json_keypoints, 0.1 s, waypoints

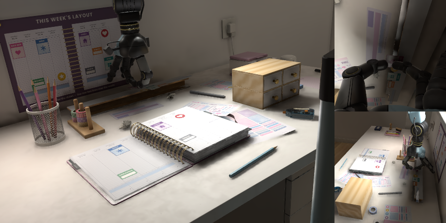R 691 -312 62, 1 0 -100, 99 -15 1, 9, tips 0 -18 158, 30 125 157, 0 15 159, -30 125 156. Base. Camera -101 385 361, 65 -68 -36, -74 -66 -9
{"arm": {"points": [689.9, -311.5, 182.0, 676.9, -309.8, 61.8, 705.9, -314.2, 62.2], "thumb": [0.0, -17.9, 158.5], "index": [30.3, 124.7, 157.0], "middle": [0.0, 14.7, 159.5], "ring": [-30.3, 125.0, 156.5]}, "base": [0.0, 0.0, 0.000]}

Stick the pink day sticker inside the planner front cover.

{"arm": {"points": [616.2, -251.5, 202.9, 604.0, -250.5, 82.6, 633.4, -255.0, 83.2], "thumb": [0.0, -17.8, 158.9], "index": [30.3, 123.8, 157.5], "middle": [0.0, 15.0, 159.6], "ring": [-30.3, 124.2, 156.9]}, "base": [0.8, 0.0, 0.000]}
